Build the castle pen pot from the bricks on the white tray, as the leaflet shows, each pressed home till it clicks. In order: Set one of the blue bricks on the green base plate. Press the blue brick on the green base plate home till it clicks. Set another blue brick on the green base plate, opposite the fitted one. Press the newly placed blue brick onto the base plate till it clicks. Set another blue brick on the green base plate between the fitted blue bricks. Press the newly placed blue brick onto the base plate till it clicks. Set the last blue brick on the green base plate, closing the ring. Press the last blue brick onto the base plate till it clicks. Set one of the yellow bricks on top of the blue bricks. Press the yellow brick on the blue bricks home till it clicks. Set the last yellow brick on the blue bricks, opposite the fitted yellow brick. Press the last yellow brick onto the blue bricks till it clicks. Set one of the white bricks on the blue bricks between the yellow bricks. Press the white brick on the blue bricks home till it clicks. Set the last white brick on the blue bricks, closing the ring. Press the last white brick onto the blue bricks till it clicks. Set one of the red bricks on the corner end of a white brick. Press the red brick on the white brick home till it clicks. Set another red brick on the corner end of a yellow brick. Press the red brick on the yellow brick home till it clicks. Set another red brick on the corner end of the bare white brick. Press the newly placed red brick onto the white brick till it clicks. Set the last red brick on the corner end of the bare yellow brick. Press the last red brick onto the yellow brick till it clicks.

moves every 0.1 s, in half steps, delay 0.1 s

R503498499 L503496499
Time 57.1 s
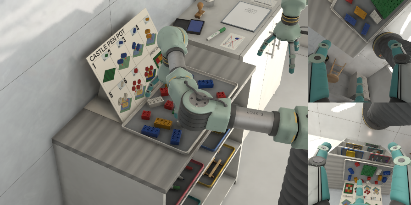C540 R616772632500600500425500434142t500418647i571541647m429541647e679726662 L513777579500600500575500566142t500582647i571459647m429459647e529730511

B502502504
B508506515
B517512530
B525519545
L490506499 B532525557
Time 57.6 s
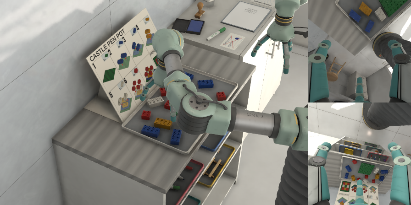C540 R599772629499600499431499427142t500418647i571541647m429541647e662726664 L502777567500600500568500573142t500582647i571459647m429459647e524730503

B537530567
B541533574
B542534577
B542534577
B540532574
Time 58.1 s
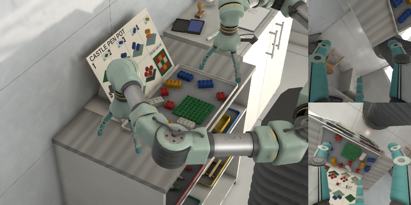C540 R552773613500600500451500413142t500418647i571541647m429541647e602726661 L472778529500600500549500587142t500582647i571459647m429459647e510730470

B536529567
B531525557
B524519545
B517513531
B508506515
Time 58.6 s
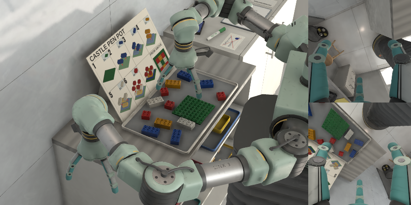C540 R520772591501600500468500405142t500418647i571541647m429541647e561726649 L457778495501600501532499595142t500582647i571459647m429459647e506730444

hold
hold
hold
hold
hold
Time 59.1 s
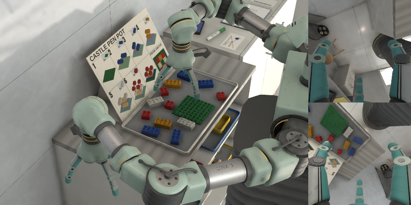C540 R521772592500600500468500405142t500418647i571541647m429541647e559726649 L459777495500600500531500595142t500582647i571459647m429459647e506730443

hold
hold
hold
hold
hold
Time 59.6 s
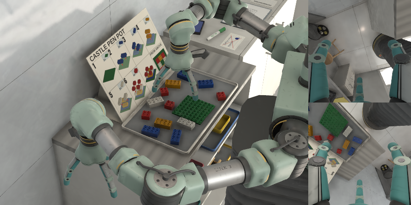C540 R520772591500600500468500405142t500418647i571541647m429541647e559726648 L458777494500600500531500595142t500582647i571459647m429459647e505730443

hold
R497502501t500502500i498499500m502499500
R492506504t500511500i491495500m509495500
R485514508t500512500i490494500m510494500
R480518510t500510499i491495499m509495499
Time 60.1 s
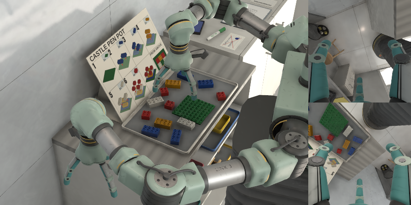C540 R518774592500600500468500405126t500429647i561535647m439535647e559727648 L458777494500600500531500595142t500582647i571459647m429459647e505730443

R475524511500502500500t500507499i491495499m509495499
R474526510t500505500i490494500m510494500
R474530510t500505500i489494500m511494500
R474534510t500506500i489494500m511494500
R475538511t500508500i490494500m510494500
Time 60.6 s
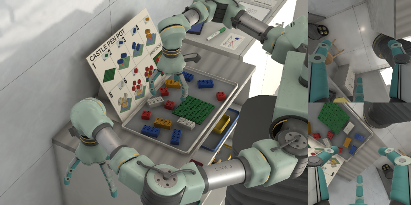C540 R513780594501600500467500405099t500438646i548528647m452528647e557731648 L458777494500600500531500595142t500582647i571459647m429459647e505730443

R475540513499502502500t500508500i490494500m510494500
R475544513t500509500i490494500m510494500
R473548512t500509500i490494500m510494500
R474552510t500509500i491495500m509495500
R474554510502502501500t500512500i496497500m504497500
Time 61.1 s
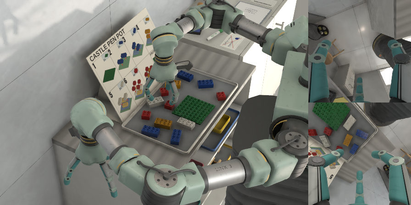C540 R506791597500600500467500406065t500453646i532519647m468519647e556737647 L458777494500600500531500595142t500582647i571459647m429459647e505730443

R475558511t500512500i496498500m504498500
R475564511t500508500i499500500m501500500
R475570513t500504499i490494498m510494498
R475574511t500503500i499499500m501499500
R474582510499502502500t500505499i495497498m505497498
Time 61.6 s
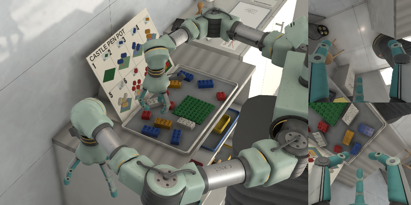C540 R500805599501600500466500406048t500464646i526515646m474515646e554746645 L458777494500600500531500595142t500582647i571459647m429459647e505730443

R475588511t500502501i503502501m497502501
R480596510i503502501m497502501
R485594508
R492566504
R499532502
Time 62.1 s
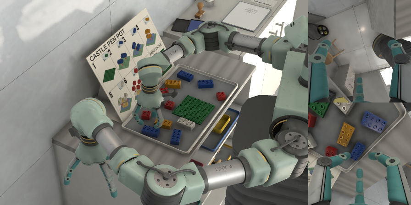C540 R495825601500600500465500406052t500466647i529517647m471517647e553758641 L458777494500600500531500595142t500582647i571459647m429459647e505730443

hold
hold
hold
hold
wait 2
R504494501
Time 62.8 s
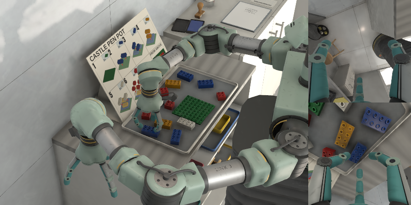C540 R495826601500600500465500406052t500466647i529517647m471517647e553758641 L458777494500600500531500595142t500582647i571459647m429459647e505730443

hold
hold
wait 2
R501508503500502500500
R499518502
R499530502
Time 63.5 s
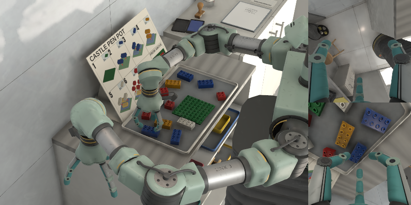C540 R495826601500600500465500407052t500466647i529517647m471517647e553759641 L458777494500600500531500595142t500582647i571459647m429459647e505730443

R502536501
R504536501
R504532501t500505500i496498500m504498500
R502520501t500506500i495497500m505497500
Rt500506500
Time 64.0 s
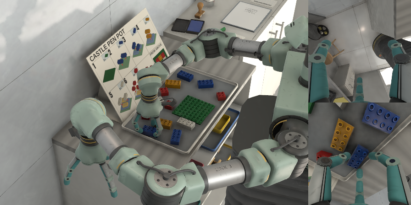C540 R495834601500600500464500407048t500468647i528516647m472516647e553764640 L458777494500600500531500595142t500582647i571459647m429459647e505730443

Rt500501500i495497500m504497500
Ri500499500m504497500
Ri501500500m505497500
Rt500501499
Rm505497499
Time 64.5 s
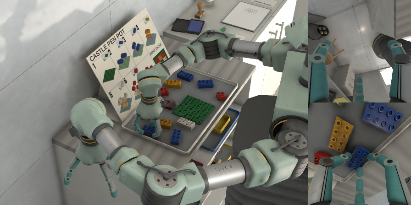C540 R495834601499600500464500407043t500469647i526515647m477514647e553764640 L458777494500600500531500595142t500582647i571459647m429459647e505730443

Rt500502499i499499499m501499499
Rt500507498i493495497m506496497
Rt500512496i487492495m511493495
Rt500515495i485491494m515490494
R504494499i489491495m511490495
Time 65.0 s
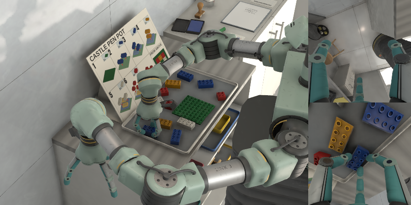C540 R495834601500600500464500407030t500470646i515513644m486513644e553764640 L458777494500600500531500595142t500582647i571459647m429459647e505730443

R504476501i495491497m505490496
R506458502500498500500i500492499m501490498
R522450511500486500500i501491499m499490498
R544454520501468498500
R576466539503444499500i501491498m499489498
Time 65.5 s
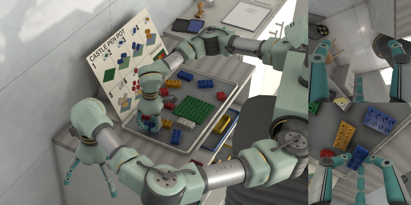C540 R499827603500600501475501403029t500470647i515512644m487512644e555759643 L458777494500600500531500595142t500582647i571459647m429459647e505730443

R597478550503426499500
R613488560502414501500i502490499m498488499
R619494560503410499500
R619498560504408501500i503490499m497488498
R618500559504408499500
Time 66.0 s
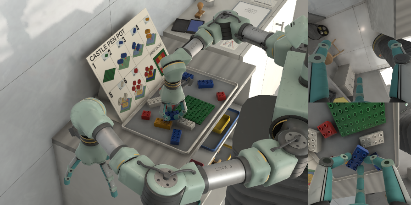C540 R521825614499600503532503405029t500469647i515511644m486511644e572752660 L458777494500600500531500595142t500582647i571459647m429459647e505730443

R618504559504410501500
R614506558502412501500t500516494i504490499
R600518549502424501500
R576526537502442501500
R546522521502466501500
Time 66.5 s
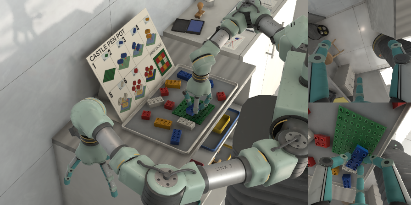C540 R544829626495600503582506443029t500468647i515511644m486510644e594749671 L458777495500600500531500595142t500582647i571459647m429459647e505730443

Rt500517494i504491499m497490499
hold
hold
hold
R503498499500500500500
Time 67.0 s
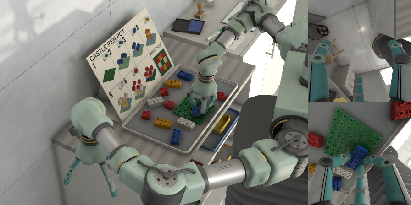C540 R545829627495600503584506446029t500468647i515511644m486510644e597749671 L458777494500600500531500595142t500582647i571459647m429459647e505730443

hold
R503500499
R503504497499498502500
R504508495501498504500
R504508495
R503508497
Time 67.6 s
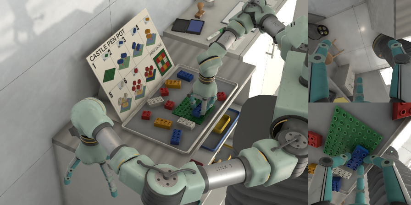C540 R546831626494600503584507447029t500468647i515511644m486510644e597750671 L458777494500600500531500595142t500582647i571459647m429459647e505730443

R502508501500500500500
R502508501
R503508499
R503506499
R503506499
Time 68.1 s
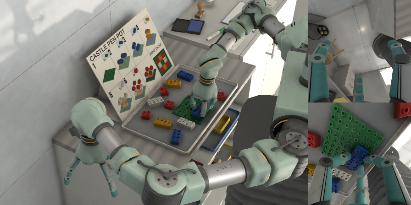C540 R546832626493600504584508447029t500468647i515511644m486510644e597751671 L458777494500600500531500595142t500582647i571459647m429459647e505730443

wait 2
R502500501t500509497i501497500m499497500
R502494501t500499500i499500500m500499500
R502486501497500495500t500498500i501501500m498501500
R503478499494500492500t500497500i503501500m497501500
R505470497492500487500t500497500i505501500m496501500
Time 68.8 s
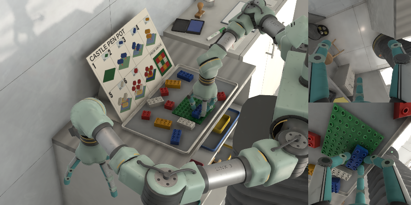C540 R546831626496600502585505447033t500466647i516512644m485512644e597750671 L458777495500600500531500595142t500582647i571459647m429459647e505730444

R513468494489500482500t500493499i511505501m488506501
R530472485488500479500t500488499i518509502m481509502
R544482474488500479500t500492499i516508502m482508502
R538496479492500485500t500497500i512505501
R523508488i506503501m494503501e494504498
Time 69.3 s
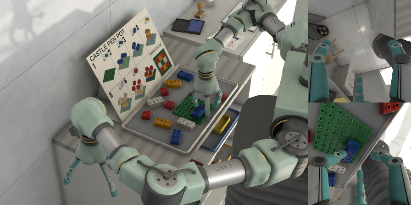C540 R552826623509599494584489447068t500455646i535521646m465520646e597748672 L458777494500600500531500595142t500582647i571459647m429459647e505730443

R509520497499500497500e492506498
R503528499m498501500
R500530500
R504534499m499500500
R507532498t500497502
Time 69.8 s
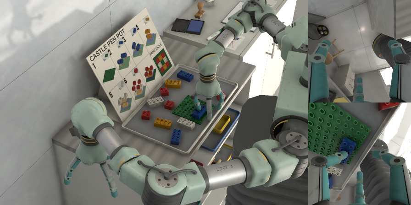C540 R552830623508600495584490447069t500460644i537522646m462522646e596749671 L458777494500600500531500595142t500582647i571459647m429459647e505730444

Rt500494503
Rt500493503
Rt500491504
Rt500490504
R509522497t500488504
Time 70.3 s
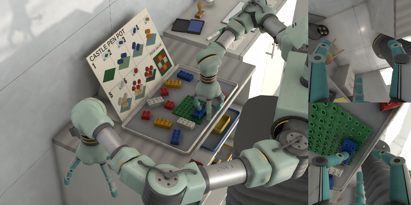C540 R552830623506600496584493446068t500462645i537522646m462522646e597750671 L458777494500600500531500595142t500582647i571459647m429459647e505730444

R512508495t500487504
R514492494t500487504
R513478494t500487503
R508470501496502492500t500500501i497498500m504498500
R505470523499512497500t500510499i496497500m509495500
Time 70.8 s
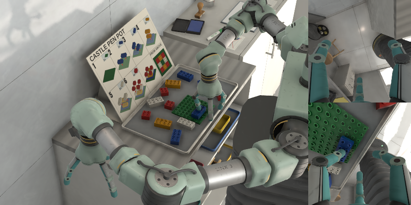C540 R553826622510599494584489446071t500453648i536521646m464521647e597748672 L457777495500600500531500595142t500582647i571459647m429459647e505730444

R505476550501526503500t500508498m504498500
R505486588504546506500t500507499i496497500m504497500
R504492619506562506500t500507499i496498500m503498500
R504498638508572507500t500506500i496498500
R502502644510576507500t500503499i497498499m503498499
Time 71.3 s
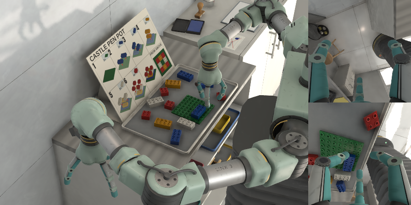C540 R554824641504600495561493421055t500465647i531518647m470517647e612746675 L458777494500600500531500595142t500582647i571459647m429459647e505730443

R502506644511576506500t500506498i492495498m509495498e555494505
R503508640513574504500t500501500i499500500m500500501e533492502
R502510618511562504500t500499501i501501501m498501501e521500500
R503514589510548503500e506504500
R502510551506528502500
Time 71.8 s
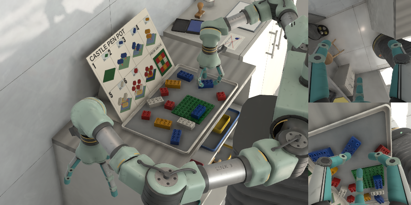C540 R554827669500600501515501401051t500466647i529517646m471516647e621746675 L458777495500600500531500595142t500582647i571459647m429459647e505730444

R501504523
hold
hold
hold
hold
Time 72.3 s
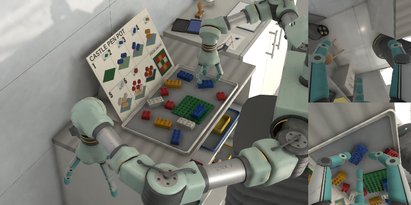C540 R554828672500600502510502400052t500466647i529517647m471517647e621746675 L458777495500600500531500595142t500582647i571459647m429459647e505730443

hold
R501496496
R502496494
hold
hold
R501498498
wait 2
R501516498
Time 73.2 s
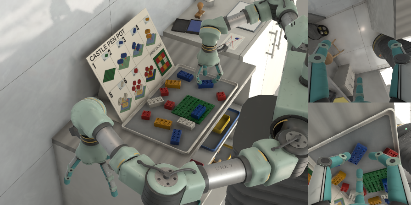C540 R554828672500600502510502401052t500466647i529517647m471517647e621746675 L458777495500600500531500595142t500582647i571459647m429459647e505730443

R501534498
R501542498
R503536499t500505500i496498500m504498500
R503520499i496497500m505497500
Rt500506500i496497500
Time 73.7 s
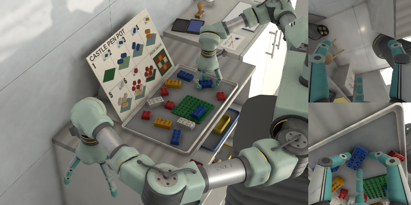C540 R553835672500600502510502401046t500469647i527516647m473515647e619749675 L458777495500600500531500595142t500582647i571459647m429459647e505730443

Rt500501500i496497500m502499500
Ri496497500m499500500
Ri495497500m499500500
Ri495497499
Ri495496499
Ri495496499
Rt500505498i496496498m505497498
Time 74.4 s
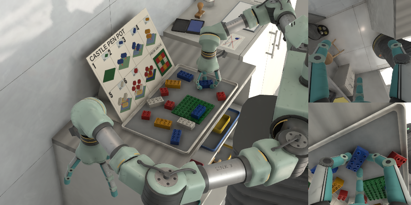C540 R554835672500600502510502400042t500469647i521513647m474515647e619749675 L458777495500600500531500595142t500582647i571459647m429459647e505730443

Rt500510497i491494496m511494496
Rt500515495i486491493m515491494
R501496498t500515495i488490494
R501484498t500516494i493489495m506491497
R499470496500496500500t500514495i494490496m505492497
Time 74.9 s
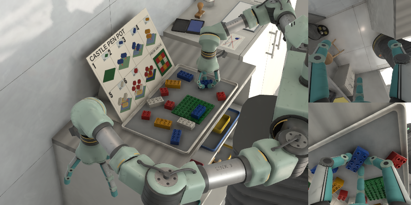C540 R553834672500600502510502401028t500470647i511512644m486513643e619749675 L458777495500600500531500595142t500582647i571459647m429459647e505730443

R490464480502484501500m505493497
R477466459502464501500i495491496
R460476430502438501500
R447484409501418503500t500515495i496491496m503492497
R438492394503406503500
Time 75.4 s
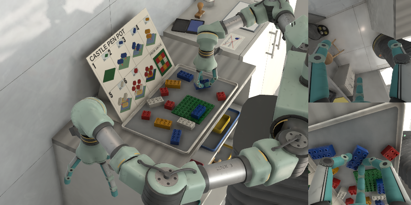C540 R547829662498600503540503408025t500471647i508512643m489512643e614747675 L458777495500600500531500595142t500582647i571459647m429459647e505730443

R438496394503406505500e416496487
R448502408501418503500e419502484
R460506430501436503500e435502485
R478506457499462502500e458506488
hold
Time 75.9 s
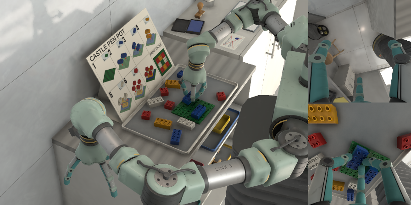C540 R536830644495600503583506444025t500471647i508512643m488512643e599748672 L458777494500600500531500595142t500582647i571459647m429459647e505730443

hold
hold
hold
hold
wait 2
R502498501
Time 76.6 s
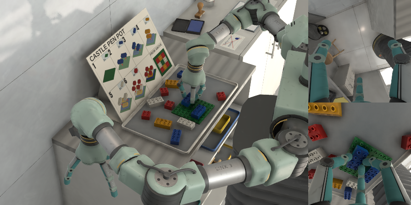C540 R536830644494600502584506445025t500471647i508512643m488512643e599748672 L458777494500600500531500595142t500582647i571459647m429459647e505730443

hold
hold
R500496500496500492500
R496494499492500485500
R494492498488498477500
R495492496488498477500
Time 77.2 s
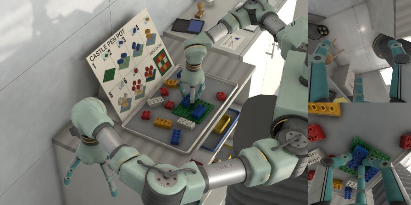C540 R536830644501600498584498445025t500471647i508512643m488512643e596747671 L458777495500600500531500595142t500582647i571459647m429459647e505730443

R497494497490500484500
R499498497
R503502499499500497500
R503504499
R503506499
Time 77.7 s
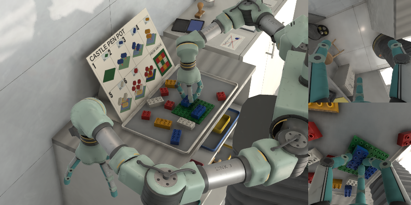C540 R535830643509599494584489446025t500471647i508512643m488512643e592747670 L458777495500600500531500595142t500582647i571459647m429459647e505730443

R503508499
R503508499
R503508499
hold
hold
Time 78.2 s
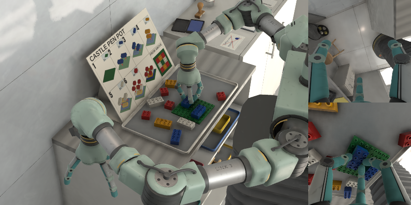C540 R535831643509599494583490446024t500471646i508513643m489513643e592748670 L458777494500600500531500595142t500582647i571459647m429459647e505730443

hold
R502500501t500511497i496494498m503495499
R502494501t500504499i499497499m501498499
R503486499t500499500i501500500m499500500
R505478497t500497500i502500500m498501500
R508470494t500496500i504501500m497501500
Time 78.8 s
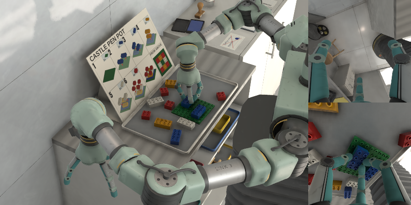C540 R535830643509599494584489446027t500470647i509513643m488514643e592747670 L458777495500600500531500595142t500582647i571459647m429459647e505730443

R518470491498500499500t500496500i504502500m496502500
R535478478499500497500t500489500i519507503m484506503
R548488469t500487500i524508503m479508503
R542500474t500492500i521507503m481506503
R526510485t500497500i513504501m488503501
